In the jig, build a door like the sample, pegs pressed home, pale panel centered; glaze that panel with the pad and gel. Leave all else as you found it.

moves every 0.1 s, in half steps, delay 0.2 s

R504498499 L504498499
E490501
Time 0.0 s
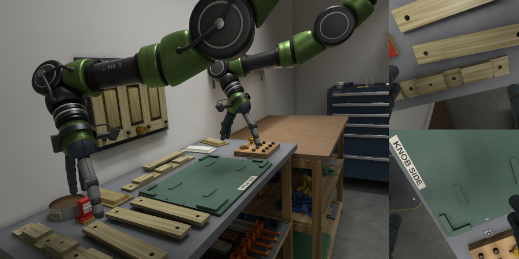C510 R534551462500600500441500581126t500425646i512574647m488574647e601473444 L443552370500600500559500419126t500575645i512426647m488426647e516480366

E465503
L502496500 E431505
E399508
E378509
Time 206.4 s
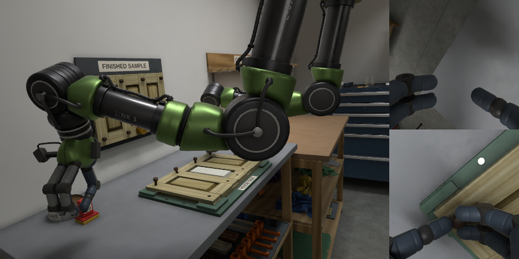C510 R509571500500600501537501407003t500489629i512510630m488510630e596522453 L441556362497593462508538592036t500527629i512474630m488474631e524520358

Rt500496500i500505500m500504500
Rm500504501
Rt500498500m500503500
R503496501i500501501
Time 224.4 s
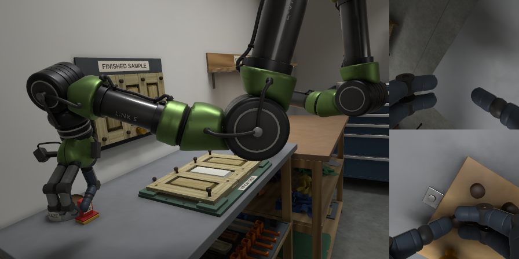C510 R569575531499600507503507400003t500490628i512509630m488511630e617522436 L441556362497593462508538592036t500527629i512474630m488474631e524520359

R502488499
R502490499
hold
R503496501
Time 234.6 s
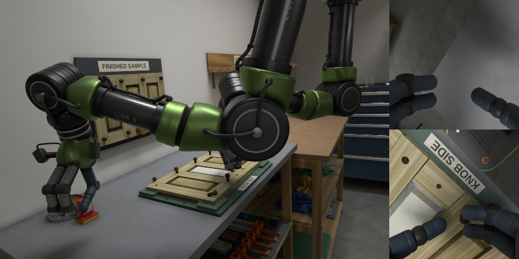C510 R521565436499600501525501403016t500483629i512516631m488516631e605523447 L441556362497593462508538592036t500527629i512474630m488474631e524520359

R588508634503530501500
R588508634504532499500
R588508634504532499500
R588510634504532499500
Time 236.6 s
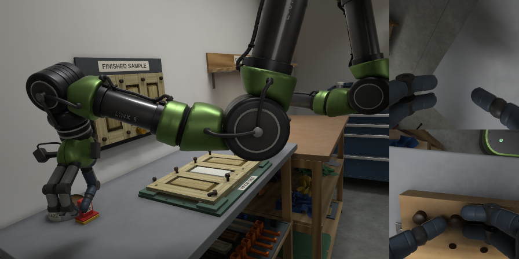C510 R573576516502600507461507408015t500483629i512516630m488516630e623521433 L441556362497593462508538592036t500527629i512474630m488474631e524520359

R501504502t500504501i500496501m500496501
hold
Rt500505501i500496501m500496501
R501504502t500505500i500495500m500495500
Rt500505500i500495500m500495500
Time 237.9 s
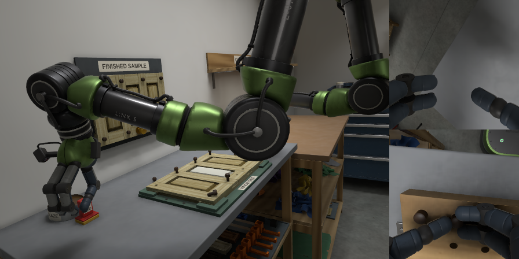C510 R573576517503600507461507408003t500489629i512510630m488510630e623521433 L441556362497593462508538592036t500527629i512474630m488474631e524520359

hold
hold
R500498500
R500496500
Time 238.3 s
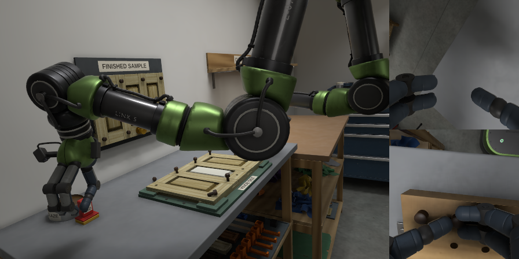C510 R573576517503600507461507408003t500490629i512510630m488510630e623521433 L441556362497593462508538592036t500527629i512474630m488474631e524520359

R500494500
R502490499
R502486499
R502486499
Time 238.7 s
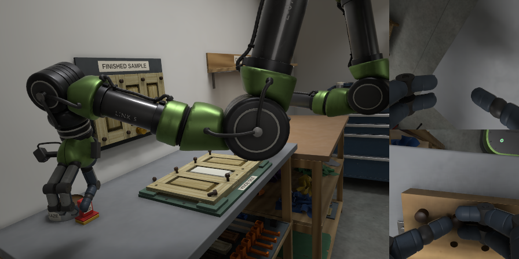C510 R573575517503600507461507408003t500490629i512510630m488510630e623521433 L441556362497593462508538592036t500527629i512474630m488474631e524520359

R503488501
hold
hold
hold
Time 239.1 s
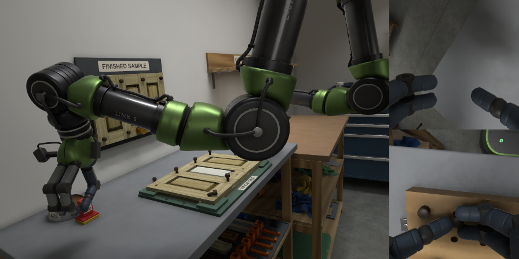C510 R573573517503600507461507408003t500490629i512510630m488510630e623521433 L441556362497593462508538592036t500527629i512474630m488474631e524520359

R502494499
R502490499
R502486499497500502500
R502486499492500503500
R497488502492500503500
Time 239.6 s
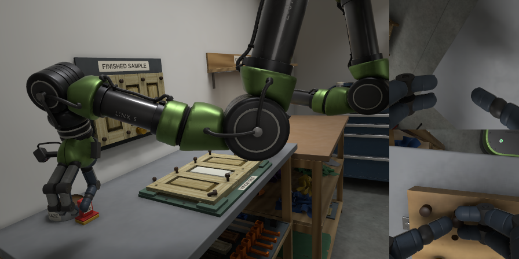C510 R573572517503600507461507408003t500490629i512510630m488510630e623521433 L441556362497593462508538592036t500527629i512474630m488474631e524520359

R494494506
R493498507
R493502507
R495504503
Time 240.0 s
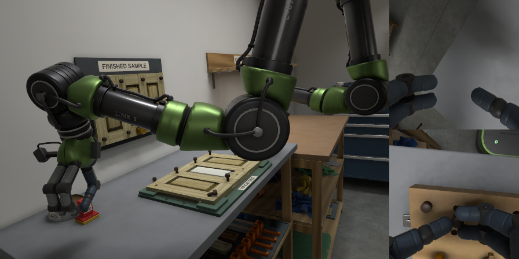C510 R572570517501600503461503408003t500490629i512510630m488510630e621522435 L441556362497593462508538592036t500527629i512474630m488474631e524520359

R498508501
R502510499
R502510499
R502510499
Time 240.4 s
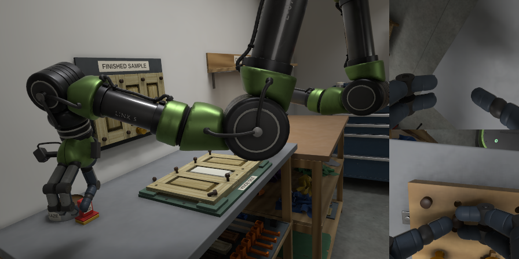C510 R571571518501600503461503408003t500490629i512510630m488510630e620522436 L441556362497593462508538592036t500527629i512474630m488474631e524520359

R502510499
hold
R502504499
R502488499
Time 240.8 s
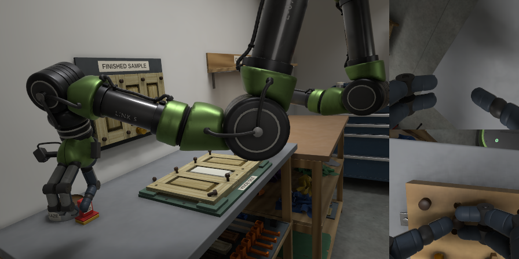C510 R571572518501600503461503408002t500490628i512510629m488510629e620522436 L441556362497593462508538592036t500527629i512474630m488474631e524520359

R499470496
R488456474501496502500
R471456445500490500500
R452470409498482501500
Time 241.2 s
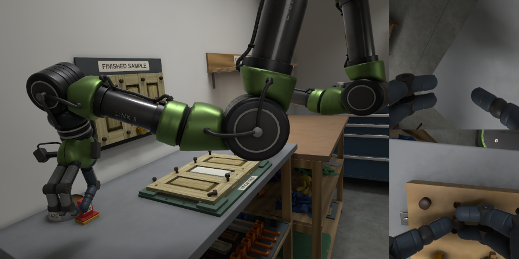C510 R570570518501600503461503408003t500490628i512510630m488510630e621522436 L441556362497593462508538592036t500527629i512474630m488474631e524520359

R440484386498478501500
R432494375498476501500
R430498371498476501500
R430500371497476502500
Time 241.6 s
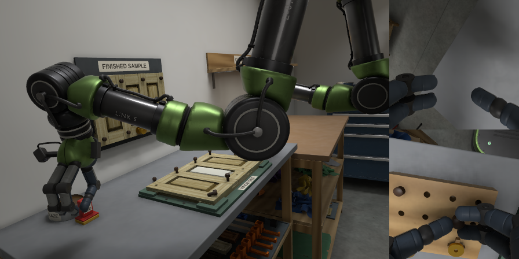C510 R563565505501600503469503405003t500490628i512510630m488510630e626521436 L441556362497593462508538592036t500527629i512474630m488474631e524520359

R430500371496476501500
R429500370496476501500
R429500370497476499500
R430500371497476502500
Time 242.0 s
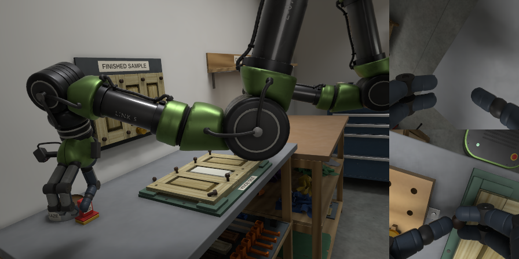C510 R551564483500600503483503402003t500490628i512510630m488510630e631521443 L441556362497593462508538592036t500527629i512474630m488474631e524520359

R434502378497478502500
R445504398496482501500
R459506424497486499500
R476504456
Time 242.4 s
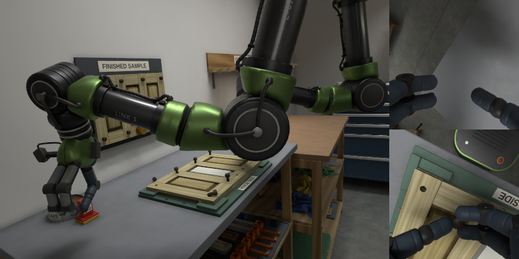C510 R538565461500600503497503400003t500490628i512510630m488510630e623522450 L441556362497593462508538592036t500527629i512474630m488474631e524520359

hold
hold
hold
R503500501
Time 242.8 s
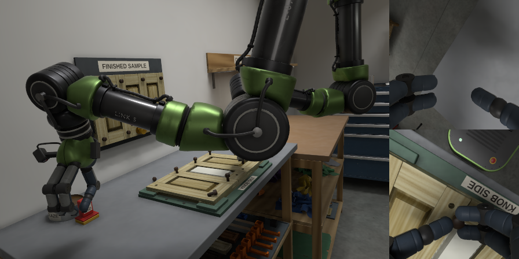C510 R533565451500600502503502400003t500490628i512510630m488510630e617523450 L441556362497593462508538592036t500527629i512474630m488474631e524520359

R503502501
R503508508
R504514514
R505518516
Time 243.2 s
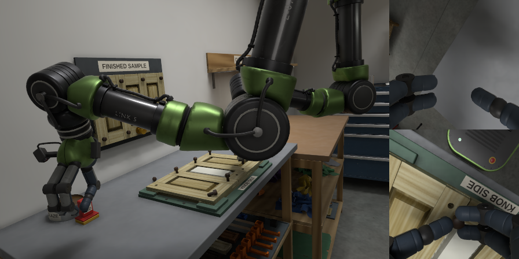C510 R533566451500600501503501400003t500490628i512510630m488510630e617523450 L441556362497593462508538592036t500527629i512474630m488474631e524520359

R505518511
R502516506
R501512502
R502510499
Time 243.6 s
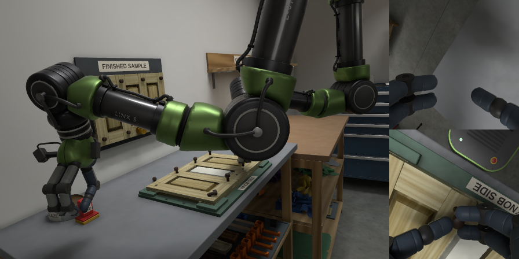C510 R533569453500600501503501400003t500490628i512510630m488510630e618523450 L441556362497593462508538592036t500527629i512474630m488474631e524520359

R502508499
R503508501
R503506501
R503504501
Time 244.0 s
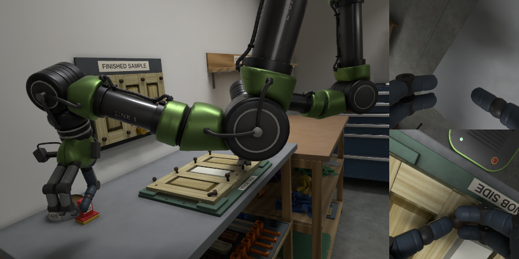C510 R533571453500600501503501400003t500490628i512510630m488510630e618523450 L441556362497593462508538592036t500527629i512474630m488474631e524520359

hold
hold
Rm500497499
Rt500501500i500499500m500499500
Rt500496500i500503500m500503500
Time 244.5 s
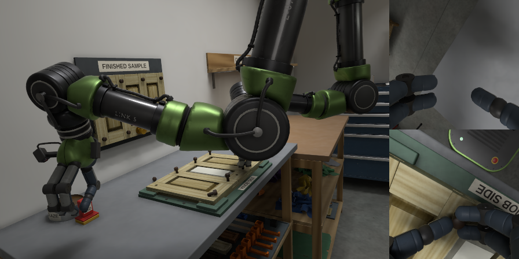C510 R533571453500600501503501400003t500490628i512510630m488510630e618523450 L441556362497593462508538592036t500527629i512474630m488474631e524520359

Rt500493501i500506501m500506501
Rt500493501i500506501
Rm500505501
R502496499t500498500m500502500
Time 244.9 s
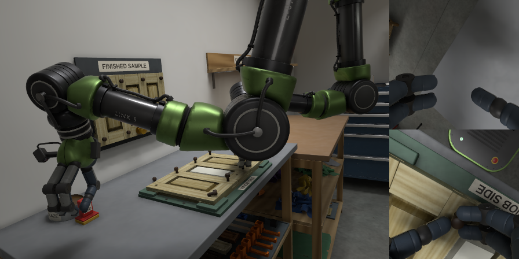C510 R533572453500600501503501400011t500485629i512513630m488513630e619523450 L441556362497593462508538592036t500527629i512474630m488474631e524520359

R502478499
R506462506
R523458535500508500500
R547468572502514499500
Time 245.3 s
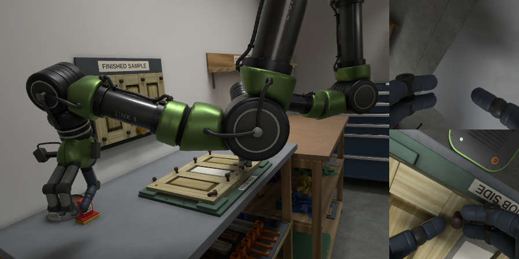C510 R533571453500600501503501400017t500482629i512516631m488516631e618523450 L441556362497593462508538592036t500527629i512474630m488474631e524520359

R566486605503522501500
R580500622503526501500
R585508629504528499500
R587510632504528499500
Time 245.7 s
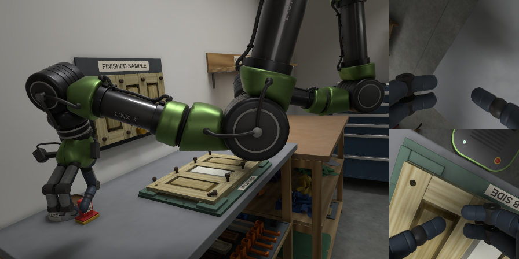C510 R541565466500600502494502400017t500482629i512516631m488516631e627522448 L441556362497593462508538592036t500527629i512474630m488474631e524520359

R584510631504528499500
R584510631504528499500
R584512631506528498500
R585512633506528498500
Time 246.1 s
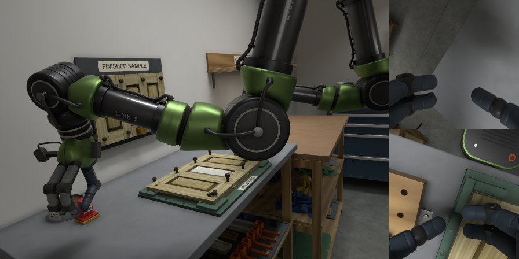C510 R555567489500600503477503403017t500482629i512516631m488516631e631520439 L441556362497593462508538592036t500527629i512474630m488474631e524520359

R585512633506528498500
R582512628506526498500
R570522607505522497500
R553532580503516498500
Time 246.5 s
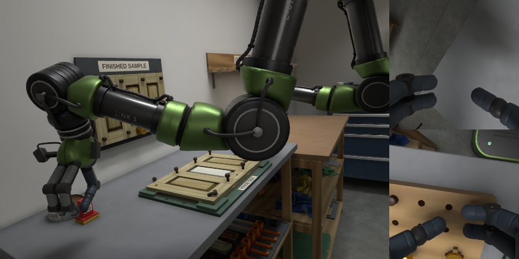C510 R570569511502600504461505408017t500482629i512516631m488516631e623521434 L441556362497593462508538592036t500527629i512474630m488474631e524520359

R531538547503510498500
R514538522
hold
R502512499
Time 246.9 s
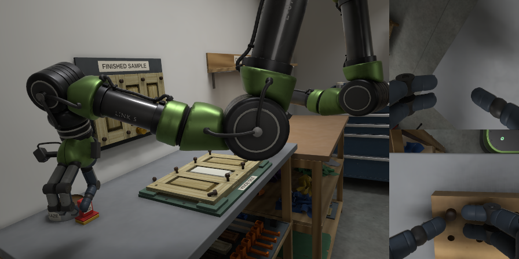C510 R578574525503600505453506412017t500482629i512516631m488516631e618522436 L441556362497593462508538592036t500527629i512474630m488474631e524520359

hold
Rm500500501
hold
Rt500504500i500497501m500497501
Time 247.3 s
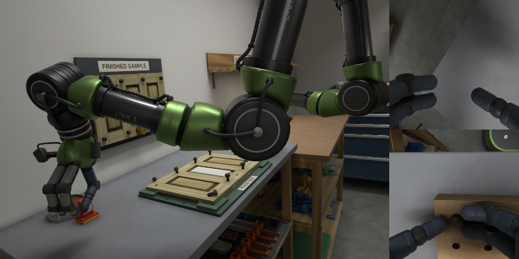C510 R578576525503600506453507412016t500482629i512515630m488516630e618522436 L441556362497593462508538592036t500527629i512474630m488474631e524520359

Ri500496501m500496501
R502504499t500504501i500496501m500496501
Rt500504501i500496501m500496501
Rt500505500i500496500m500496500
Rt500505500i500495500m500495500
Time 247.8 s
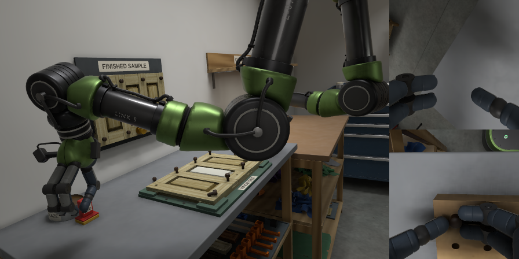C510 R578576525503600506453507412008t500486629i512512630m488512630e618522436 L441556362497593462508538592036t500527629i512474630m488474631e524520359

Rt500501500i500499500m500499500
Rt500502499i500499499m500499499
Rt500504497i500498498m500497498
hold
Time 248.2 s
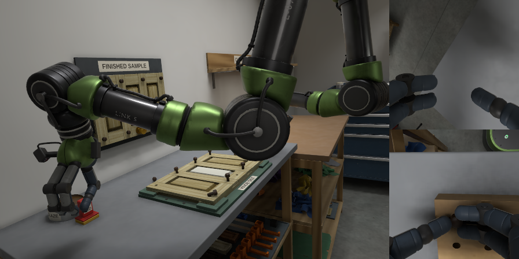C510 R578576525503600507453508412004t500488630i512509631m488510631e618522436 L441556362497593462508538592036t500527629i512474630m488474631e524520359

Ri500497499
hold
hold
hold
